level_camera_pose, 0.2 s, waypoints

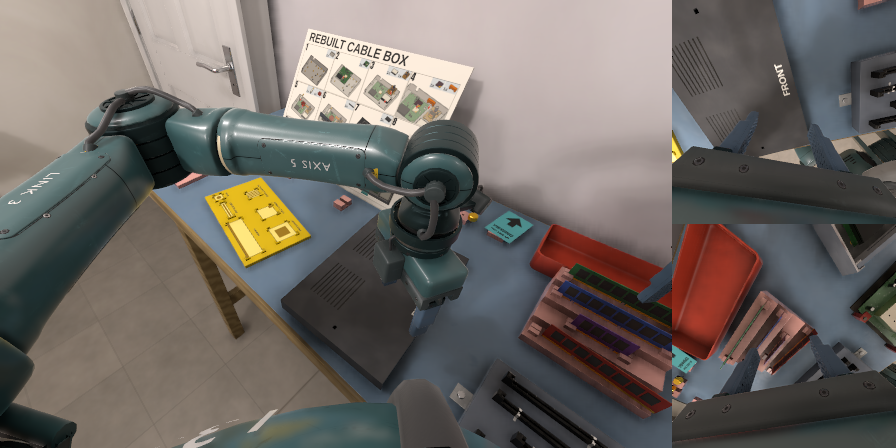R 392 323 174, 0 100 1, 12 1 -99, 70. L 89 355 226, 0 100 0, 33 0 -95, 70. Base. Camera 438, 0 69 72, 100 0 0
R598581293500600501512501401070 L522589306500600500533500405070 B500500500

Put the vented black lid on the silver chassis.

R588582304500600501525501403070 L511591303500600500554500416070
